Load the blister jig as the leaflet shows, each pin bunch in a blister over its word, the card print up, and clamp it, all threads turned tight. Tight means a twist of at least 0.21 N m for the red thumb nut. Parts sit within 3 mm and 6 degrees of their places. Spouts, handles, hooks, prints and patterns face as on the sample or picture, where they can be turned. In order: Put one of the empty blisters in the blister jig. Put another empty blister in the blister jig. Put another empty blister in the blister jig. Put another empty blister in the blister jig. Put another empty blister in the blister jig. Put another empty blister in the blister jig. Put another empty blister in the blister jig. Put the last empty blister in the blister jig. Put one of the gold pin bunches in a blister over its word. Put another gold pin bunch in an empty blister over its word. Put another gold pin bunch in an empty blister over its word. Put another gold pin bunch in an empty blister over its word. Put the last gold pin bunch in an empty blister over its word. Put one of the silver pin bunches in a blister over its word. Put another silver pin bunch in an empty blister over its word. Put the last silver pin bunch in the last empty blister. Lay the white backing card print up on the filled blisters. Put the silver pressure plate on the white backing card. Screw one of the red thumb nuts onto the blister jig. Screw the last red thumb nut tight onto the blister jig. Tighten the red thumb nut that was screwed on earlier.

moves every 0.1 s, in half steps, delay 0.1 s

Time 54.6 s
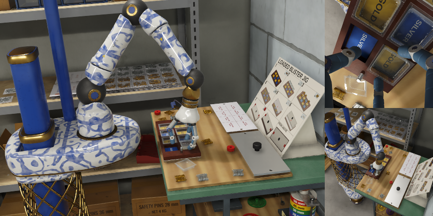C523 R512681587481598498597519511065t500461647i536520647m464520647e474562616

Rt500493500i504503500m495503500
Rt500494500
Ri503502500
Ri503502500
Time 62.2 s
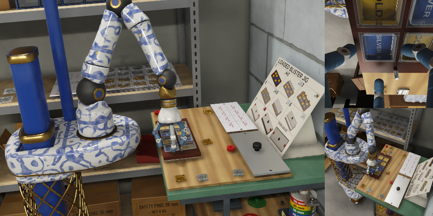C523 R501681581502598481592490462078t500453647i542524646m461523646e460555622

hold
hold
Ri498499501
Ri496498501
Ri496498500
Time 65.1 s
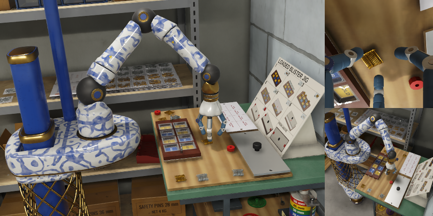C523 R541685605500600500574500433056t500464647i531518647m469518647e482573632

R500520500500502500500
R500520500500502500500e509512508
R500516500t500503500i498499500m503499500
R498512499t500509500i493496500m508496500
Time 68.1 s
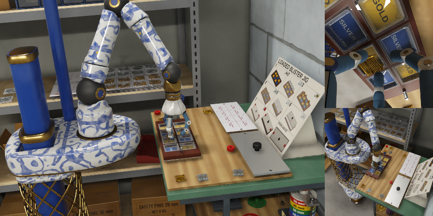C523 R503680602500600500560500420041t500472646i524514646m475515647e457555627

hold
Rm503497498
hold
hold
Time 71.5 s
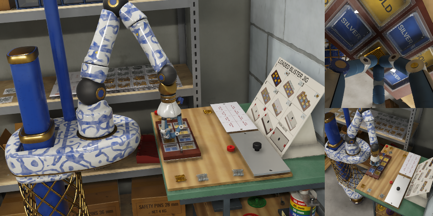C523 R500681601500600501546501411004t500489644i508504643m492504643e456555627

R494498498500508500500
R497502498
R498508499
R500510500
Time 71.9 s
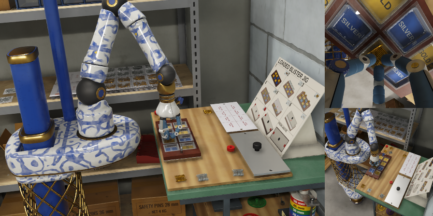C523 R499681601500600501542501409012t500486647i512507646m488507646e456555627

R500510500i501500500
R500508500
R500506500
R500504500
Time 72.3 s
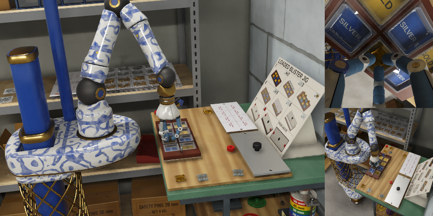C523 R499683601500600501542501409014t500485647i513507647m487507647e458556627

hold
R503502499500496500500
R504502501500492500500
R504502501500488500500
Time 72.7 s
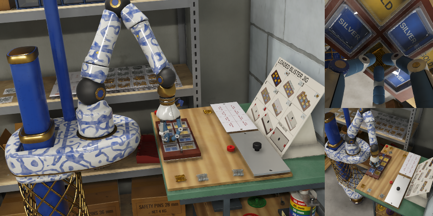C523 R499684601500600501544501410013t500485647i513507646m487507646e458556627

R504500501500488500500t500499500
R500500500500488500500m499500500
R493502500500488500500
R488502499500488500500
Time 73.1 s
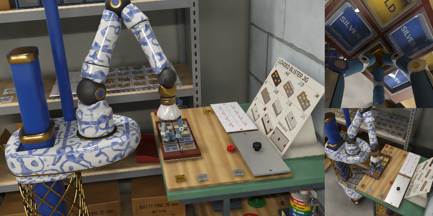C523 R499684601500600501552500415013t500485646i513507646m487507646e458556626

R489500498500488500500
R498500499500488500500i501501501
R506500502500488500500
R511500502500488500500
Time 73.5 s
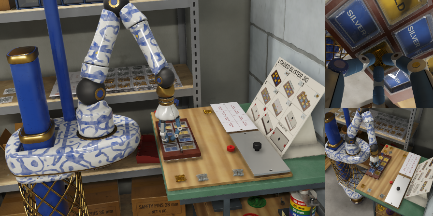C523 R498684601500600501560500420014t500485646i512507646m487507646e457555625

R509502501500488500500
R503502499500488500500
R494500498500488500500i502501501
R489500498500488500500m500501500
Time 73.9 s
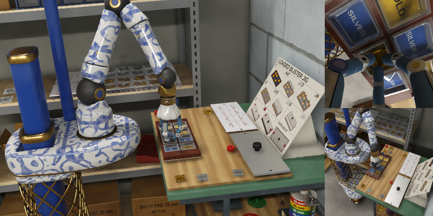C523 R499684601500600500567500425014t500485646i512507646m487507646e458555624

R489502498500488500500
R496502499500488500500
R502502501499488502500
R504502501499488502500
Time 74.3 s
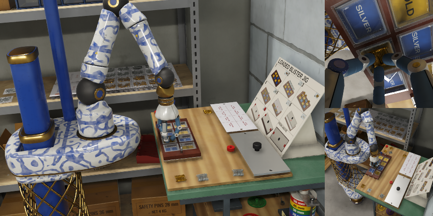C523 R498684601500600500573500432015t500485647i513508646m487508646e457554623

R506502502500488500500i502500501
hold
R502500501
R500496500i503501501
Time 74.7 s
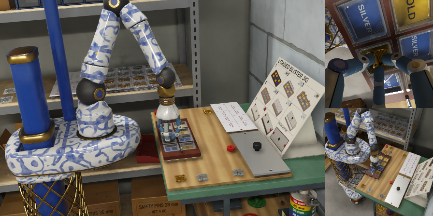C523 R499684601500600500577500436014t500485646i512507646m487508646e457554623

R500492500e496500507
R500488500i501500500e489498505
R500484500t500497500i502501499m497501500
R501486498t500491500i506504499m492504500
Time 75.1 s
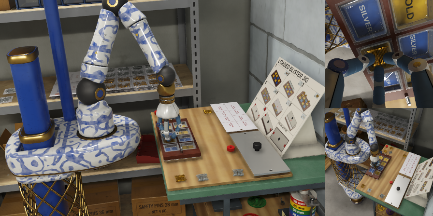C523 R499681601500600500576500435017t500484647i515508647m486508646e455554623

R500488500t500486500i511507500m488507500
Rt500484500i514509500m485509500
Rt500488500i512507500
Ri507504500
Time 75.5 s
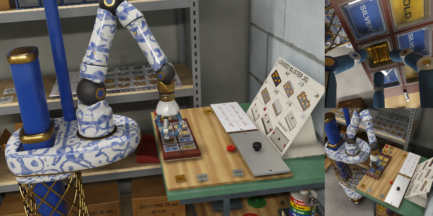C523 R499680601500600500576500435049t500467647i528516646m472516646e453553622

hold
hold
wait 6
R501492498
R501482491500498500500
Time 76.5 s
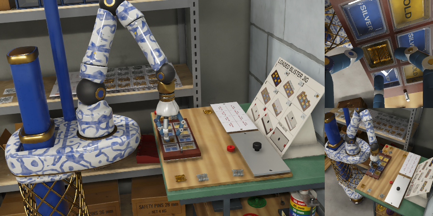C523 R499679601500600500576500435055t500464647i531518646m469518646e453553622

R502476475500494500500
R506476456500492500500
R510484432500490500500
R513494412500486500500
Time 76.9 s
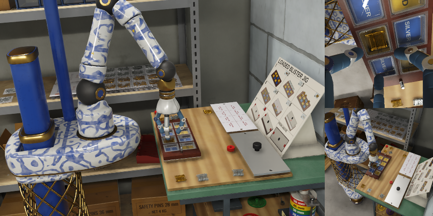C523 R500675592500600500580500440055t500464647i531518646m469518646e452551617

R516500402499484502500
R517500400499482502500
R514500401500482500500
R513500398498484499500e550520466
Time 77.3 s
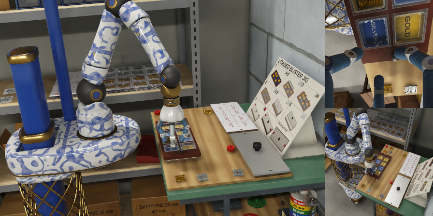C523 R503675571499600501587501451055t500464647i531518646m469518646e463554610

R513500398498484499500e549522463
R514500401498482499500e546524457
R514500401498482499500
R513504405500484500500
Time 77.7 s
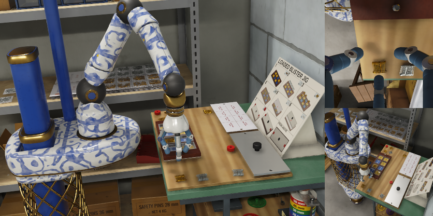C523 R506675549500600500593500462055t500464647i531518646m469518646e473560601

R511512423500488500500
R508522442498492499500
R504530469498494499500
R503534488
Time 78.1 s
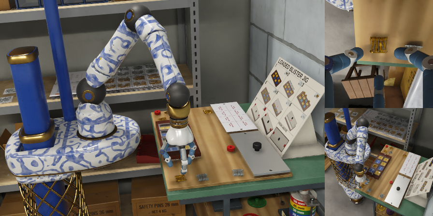C523 R508679536499600501595501469055t500464647i531518646m469518646e480565592

R501530498
R498520499
hold
R500502500
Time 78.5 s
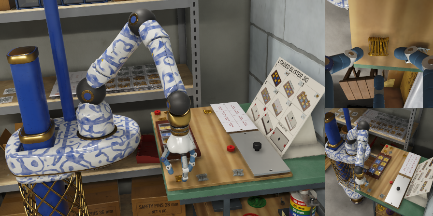C523 R508684536500600500595501469055t500464647i531518646m469518646e482567591

hold
hold
R500492500500502500500
R500484500500506500500
R500478500500518500500
